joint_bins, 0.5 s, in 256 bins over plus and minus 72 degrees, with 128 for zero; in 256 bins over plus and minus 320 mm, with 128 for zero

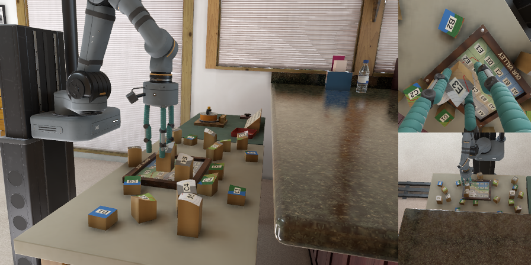R joints 39 -31 7 131 -13 49 -112, 429 -132 101, -1 0 -100, -100 -1 1, 52. Torso joints 677. Base. Camera 726 -951 361, -21 95 -23, 97 22 4

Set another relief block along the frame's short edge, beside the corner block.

128 128 130 127 128 127 129 25 128 128 128 128
